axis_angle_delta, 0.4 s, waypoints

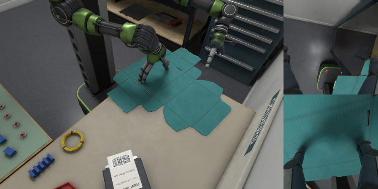R 476 5 835, 1 0 -100, -13 -99 0, 126, tips 0 -77 144, 12 75 146, -12 76 146. L 609 312 821, 25 -14 -96, 17 -97 18, 126, tips 0 103 127, 12 -102 129, -12 -102 129. Base. Camera 885 -462 1447, -45 43 -78, 67 74 2

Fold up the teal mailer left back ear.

right position: -2.3 2.6 -0.8; rotation: 0.17 0.50 -0.85 1.5; gripper: 12.0; thumb: 0.0 0.5 0.2; index: 0.0 -1.0 0.3; middle: 0.0 -1.1 0.4
left position: 0.0 0.0 0.0; thumb: 0.0 0.0 0.0; index: 0.0 0.0 0.0; middle: 0.0 0.0 0.0
base: 0.0 0.0 0.0
